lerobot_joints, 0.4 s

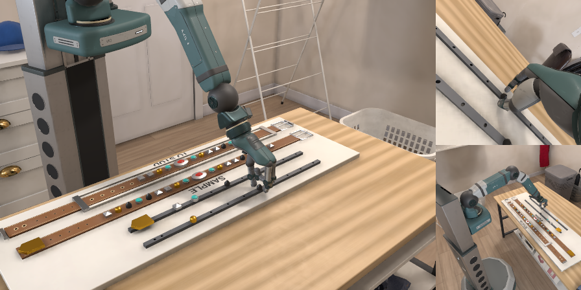R joints 11 72 74 -4 0, 730 -116 757, 1 -1 -100, 98 -19 1, 12, tips 15 28 125, 15 66 126, 6 44 74. Torso joints 682. Base. Camera 1165 -978 1382, -48 74 -47, 84 55 0
{"j1.pos": 11.1, "j2.pos": 71.7, "j3.pos": 74.2, "j4.pos": -3.6, "j5.pos": -0.3, "grip.pos": 12, "thumb_x.pos": 15.2, "thumb_y.pos": 28.1, "thumb_z.pos": 124.6, "index_x.pos": 15.2, "index_y.pos": 66.1, "index_z.pos": 125.6, "middle_x.pos": 6.2, "middle_y.pos": 43.6, "middle_z.pos": 74.3, "t1.pos": 681.6, "forward.pos": 0.0, "left.pos": 0.0, "turn_left.pos": 0.0}

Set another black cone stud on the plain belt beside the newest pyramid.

{"j1.pos": 11.1, "j2.pos": 71.9, "j3.pos": 74.1, "j4.pos": -3.8, "j5.pos": -0.3, "grip.pos": 5, "thumb_x.pos": 15.2, "thumb_y.pos": 33.1, "thumb_z.pos": 124.6, "index_x.pos": 15.2, "index_y.pos": 60.1, "index_z.pos": 125.6, "middle_x.pos": 6.2, "middle_y.pos": 43.7, "middle_z.pos": 74.5, "t1.pos": 681.6, "forward.pos": 0.0, "left.pos": 0.0, "turn_left.pos": 0.0}
